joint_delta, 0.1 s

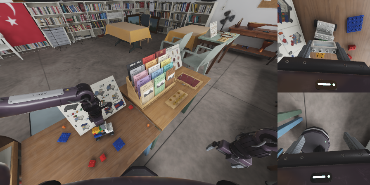R joints 62 109 -95 123 -58 -9 -39, 237 -451 104, -1 0 -100, -63 -77 0, 110. L joints 92 55 -110 112 -72 -5 -95, 416 242 133, -1 0 -100, -87 -49 0, 63. Torso joints 765. Base. Head 0 46. Camera 135 -1 717, 70 0 -72, 0 -100 0

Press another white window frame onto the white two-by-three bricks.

R500501500501500500500500 L487441507476508497482490 B500500500 E501501
